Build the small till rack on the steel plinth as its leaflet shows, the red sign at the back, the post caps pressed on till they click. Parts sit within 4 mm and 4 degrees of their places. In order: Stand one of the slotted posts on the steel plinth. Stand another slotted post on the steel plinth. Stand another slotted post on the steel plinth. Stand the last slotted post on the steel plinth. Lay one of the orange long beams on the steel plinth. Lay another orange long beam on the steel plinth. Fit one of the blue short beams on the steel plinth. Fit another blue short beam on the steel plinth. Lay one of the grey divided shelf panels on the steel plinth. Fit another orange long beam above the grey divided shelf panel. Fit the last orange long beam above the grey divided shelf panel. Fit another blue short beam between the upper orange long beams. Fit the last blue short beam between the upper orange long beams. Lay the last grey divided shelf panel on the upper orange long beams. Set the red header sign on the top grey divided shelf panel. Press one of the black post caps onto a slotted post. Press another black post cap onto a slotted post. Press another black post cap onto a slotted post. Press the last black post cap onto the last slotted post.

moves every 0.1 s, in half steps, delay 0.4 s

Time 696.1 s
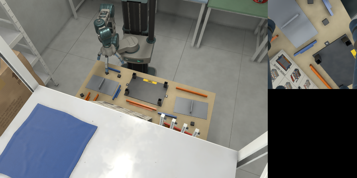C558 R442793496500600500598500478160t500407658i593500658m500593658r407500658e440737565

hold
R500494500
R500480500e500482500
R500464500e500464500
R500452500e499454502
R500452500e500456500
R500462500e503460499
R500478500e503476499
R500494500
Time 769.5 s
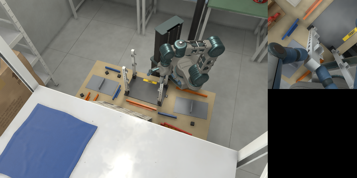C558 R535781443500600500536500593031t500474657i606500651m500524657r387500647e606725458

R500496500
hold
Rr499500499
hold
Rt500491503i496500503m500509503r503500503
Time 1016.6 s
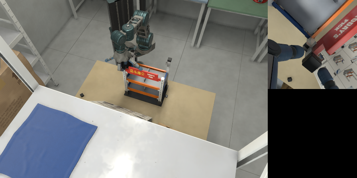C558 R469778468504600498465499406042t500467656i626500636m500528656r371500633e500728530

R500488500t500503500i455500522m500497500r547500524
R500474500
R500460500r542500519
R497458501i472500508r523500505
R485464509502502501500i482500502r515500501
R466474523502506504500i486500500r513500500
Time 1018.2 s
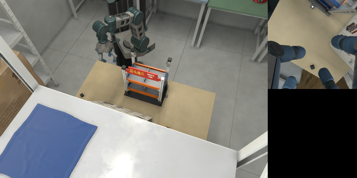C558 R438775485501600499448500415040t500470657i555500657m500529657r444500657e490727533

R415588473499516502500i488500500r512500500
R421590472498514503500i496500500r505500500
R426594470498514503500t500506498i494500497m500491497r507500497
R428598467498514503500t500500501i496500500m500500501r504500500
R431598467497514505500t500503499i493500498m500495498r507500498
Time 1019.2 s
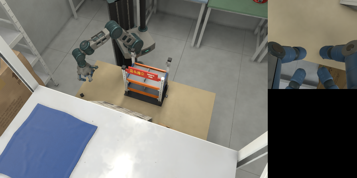C558 R394823475499600500423499436033t500473657i529500656m500525656r471500656e454738516

R457574474497518512500
R473548482498514513500
R489522491499508509500
R499508494
R499502497
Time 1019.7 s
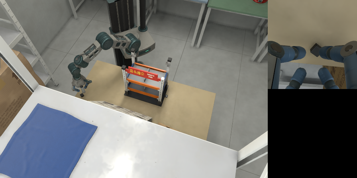C558 R377848467494600500414494450039t500471657i529500657m500529657r471500657e437754506

R501500498499500502500
hold
hold
R500512500500492500500
R499526502500484500500e496514499
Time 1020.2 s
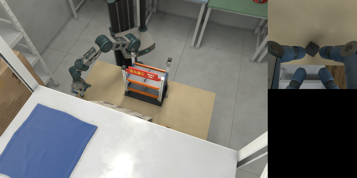C558 R375853466489599500412490454039t500471657i530500657m500529657r471500657e436758503

R499536502500480500500e494520498
R498538499500480500500
R498536499500486500500
R497530501
R497522501
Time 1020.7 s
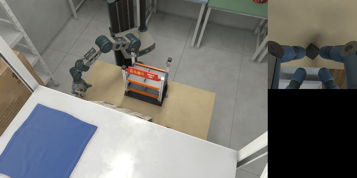C558 R375857466489599499415490448039t500471657i529500657m500529657r471500657e436759503

R498516499
hold
hold
hold
hold
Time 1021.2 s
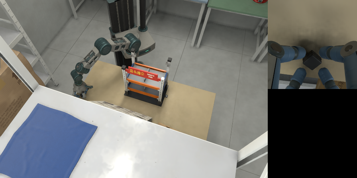C558 R374865466489599498420490441039t500471657i529500657m500529657r471500657e433764502

Rt500504500i495500500m500496500r505500500
hold
Rt500504500m500496500r505500500
Rt500504500i495500500m500496500r505500500
Rt500504500i495500500m500496500r505500500
Rt500504500m500496500r505500500
Rt500504500i495500500m500496500r505500500
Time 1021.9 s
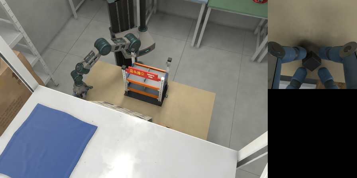C558 R374865466489599498420490441034t500473657i527500657m500527657r473500657e433764502

Rt500504500i500500499m500496500r501500500
Rt500501500i498500499m500499500r502500499
Rt500508496i486500493m500487494r514500493
Rt500516491i474500486m500475486r527500485
Rt500521487i466500479m500467479r534500478
Ri468500479m500469479
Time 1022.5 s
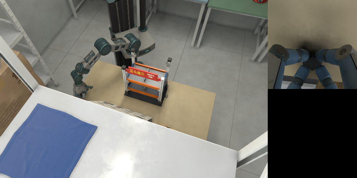C558 R374865466489599498420490441024t500479658i521500658m500522658r479500658e433764502

hold
R500498500t500519489m500469480
R499486502
R499474502
R502470501
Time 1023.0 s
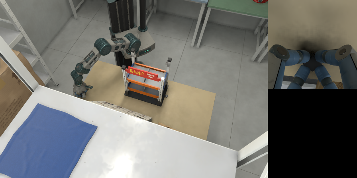C558 R374865466489599498420490441019t500481656i519500657m500519657r481500657e433764502

R502476501
R500486500
R500496500
hold
hold
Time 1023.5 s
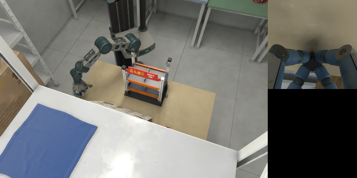C558 R374860466489599498420489441019t500481656i519500657m500519657r481500657e434762503

R520476513500498500500
R545450527501496498500
R566426534501492498500
R577418539502490497500
R586416537503486492500
R591416536504484491500
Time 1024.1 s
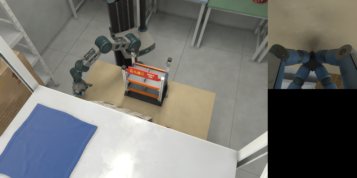C558 R375858467489599498420490441019t500481656i519500657m500519657r481500657e436759504

R593416533504484491500
R595418534504486491500
R597420535504488491500
R598420533504490493500
R601422533503492495500
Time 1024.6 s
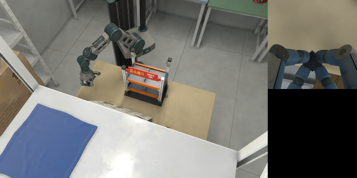C558 R396836476493600498427493432019t500481656i519500657m500519657r481500657e455741514

R598428533503494495500
R579444526503494495500
R554460516
R526480508502498497500
hold
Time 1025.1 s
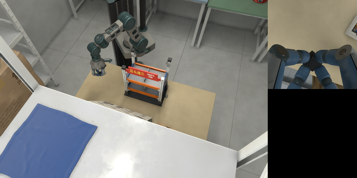C558 R422815485498600499434498425019t500481656i519500657m500519657r481500657e479729528

R500500500
hold
hold
B508500499
B519500499
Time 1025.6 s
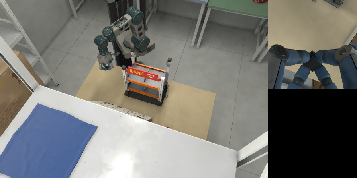C558 R435806490500600500436500423019t500481656i519500657m500519657r481500657e490726534

B522500499
B515500500
hold
hold
hold
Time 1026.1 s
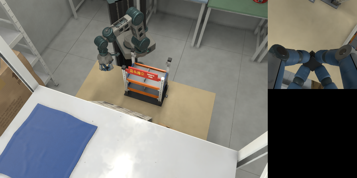C558 R436806486500600500436500423019t500481656i519500657m500519657r481500657e491726530

hold
hold
R502494501
R516470505
R531442511500498500500
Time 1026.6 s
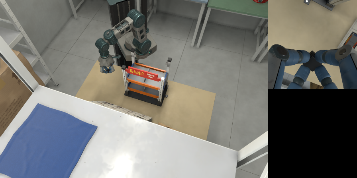C558 R438806482500600500436500423019t500481656i519500657m500519657r481500657e492726527

R548418515500496500500
R559406512500496500500t500518490i469500480m500469479
R570406506500496500500
R582412499500494500500
R594426488501492498500
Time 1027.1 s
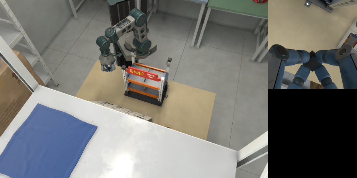C558 R441799484500600500436500423019t500481656i519500657m500519657r481500657e496726530

R602440479501492498500
R610456467501490498500
R615470460501488498500
R615484456501486498500
R613492452499486497500
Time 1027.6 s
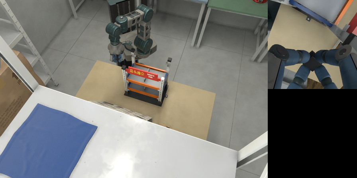C558 R461776484499600499440499420019t500481656i519500657m500519657r481500657e507725539

R613492448498484499500
R611490441497482501500
R602490436497484501500
R596492431497490501500
R589492430497492501500
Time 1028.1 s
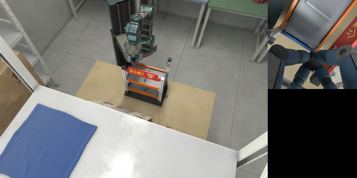C558 R490768474499600500449500414019t500481656i519500657m500519657r481500657e511725540

R586492432496494499500
R581492436494494501500
R573494443493494503500
R559504455491494506500
R540512469491496506500
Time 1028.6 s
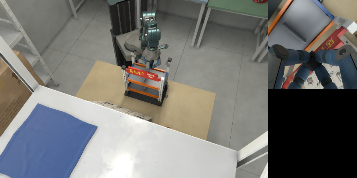C558 R517765457497600499460497409019t500481656i519500657m500519657r481500657e514728524

R521516483
R507518493497498501500
hold
hold
hold
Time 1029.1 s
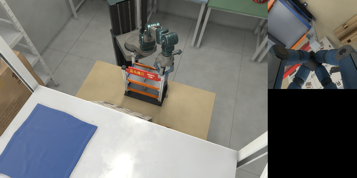C558 R534765444492599493464490407019t500481656i519500657m500519657r481500657e520735508

R498502499
hold
Rt500517492i490500494m500468479r511500493
Ri506500500r494500500
Ri513500504r486500504
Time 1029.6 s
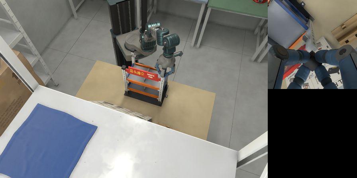C558 R535767443492599491465489407019t500481656i519500657m500519657r481500657e521735509

Ri513500504m500469479
Ri514500504r486500504
Rt500519490i514500503r486500503
Ri514500503m500471481r486500503
Ri514500502r486500502
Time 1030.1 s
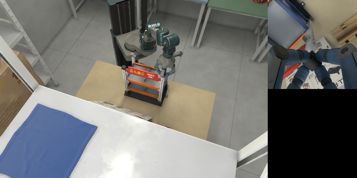C558 R535767443492599491465489407020t500480657i524500657m500518656r477500657e521735509

Ri514500501r486500501
Ri514500501r486500501
Ri514500500r485500500
Ri515500499r485500499
hold
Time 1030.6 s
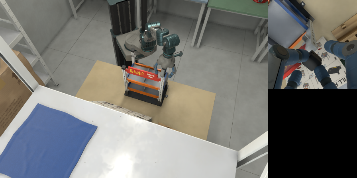C558 R535767443492599491465489407019t500479657i544500663m500518656r456500663e521735509

Ri505500498r495500498
Ri514500498r486500498
Ri514500498r486500498
Ri514500497r486500497
Ri514500496r486500496
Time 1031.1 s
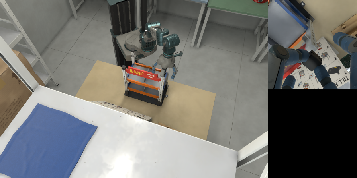C558 R534767443492599491465489407019t500479657i564500663m500518656r436500663e521735509

Ri514500496r486500496
Ri514500495r486500495
Ri514500495r486500495
Ri514500494r486500494
Ri513500494r487500494
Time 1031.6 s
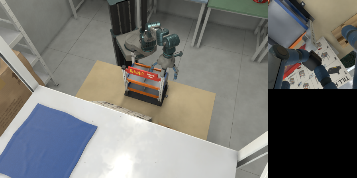C558 R535767443492599491465489407019t500479657i580500659m500518656r419500660e521735509

hold
hold
R500512500503498499500
R500526500504496498500
R501530498
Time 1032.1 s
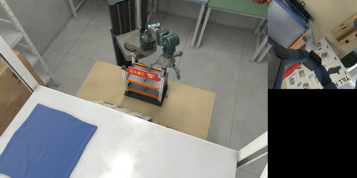C558 R535767443492599491465489407019t500479657i601500652m500518656r399500652e521735509

R502528501501498498500
R502522501
R500514500e506504506
R498508499
R500508500
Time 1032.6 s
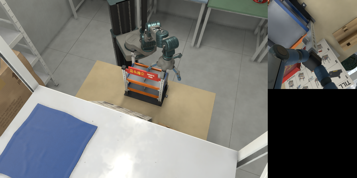C558 R535772443493600493466491406019t500479657i605500650m500518656r395500650e520735510

R498510499i511500493r488500492
R500508500
R500506500
Ri507500496r494500496
Ri505500497r495500497
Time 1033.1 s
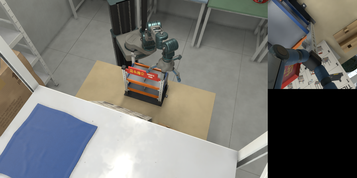C558 R535776443493600493467491406019t500479657i605500650m500518656r393500649e521736511

Ri505500497r496500497
R498506499
R498512499
R498518499
R497522501
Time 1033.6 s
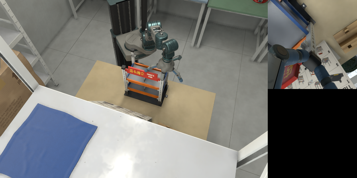C558 R535776443493600493467491406019t500479657i618500642m500518656r380500641e521736512

R497522501
R499522497i505500496r496500497
R501518496
R498510496
R498500496r497500497
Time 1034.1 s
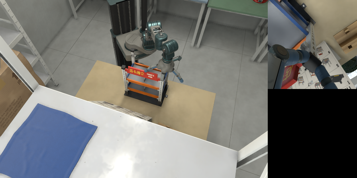C558 R535778443493600493467491406019t500480656i621500640m500519656r379500640e522736512

R499490497r497500497
R499484497
R500484500
hold
hold
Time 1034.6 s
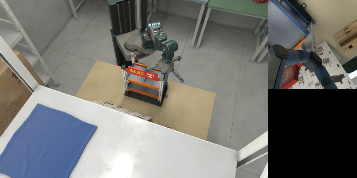C558 R535778443493600493467491406019t500480656i626500636m500519656r376500637e521736512

hold
R499502502
R499510502
hold
hold
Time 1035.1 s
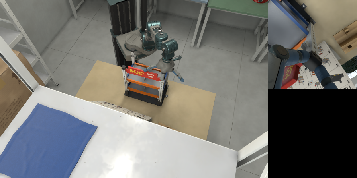C558 R535776443493600494467492406020t500480657i626500636m500519656r376500637e521735512

hold
Rt500501498m500491494r498500498
Rt500492498m500506499
hold
Rt500493497
Rt500491500m500507500
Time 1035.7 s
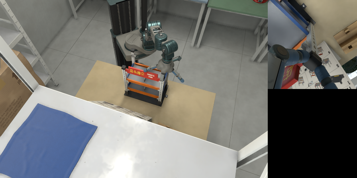C558 R535778443494600493467492406020t500480657i626500636m500519656r376500637e521736512

Rt500495503m500509502
hold
Rm500505502
hold
hold
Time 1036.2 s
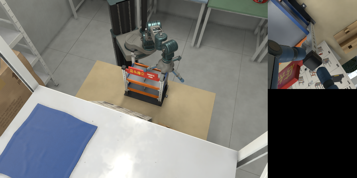C558 R535778443493600493467492406035t500470654i626500636m500525655r376500637e521736512

R500486500
R500470500
R498456499
R502454501
R515466514505498496500
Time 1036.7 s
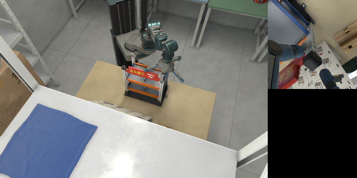C558 R535777443493600493467492406046t500468657i626500636m500532657r376500637e521736512

R531484533507494493500
R555504555507490493500
R575520571506486494500
R590540564505482496500
R592560546504478498500
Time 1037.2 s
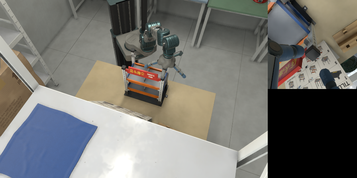C558 R537768445495600495468494406046t500468657i626500636m500532657r376500637e521735509

R584582522503478499500
R575598506501480498500
R562610497500486500500
R554614495498492499500
R548610496498494499500
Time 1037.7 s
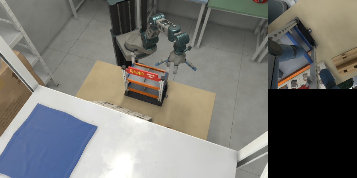C558 R558778460500600500483500401046t500468657i626500636m500532657r376500637e528731523

R541602496
R531586496498498499500
R526568498
R518548498499498497500
R511534498
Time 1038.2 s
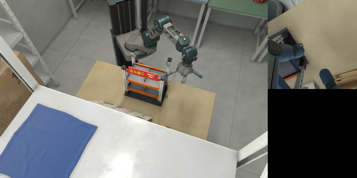C558 R574808460499600501493501400046t500468657i626500636m500532657r376500637e537735522

R504518498
hold
hold
hold
hold
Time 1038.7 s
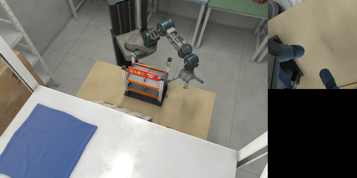C558 R579822459500600501495501400046t500468657i626500636m500532657r376500637e542739518

hold
R492500502
R485500505
R484500506
R488500504
R491500503
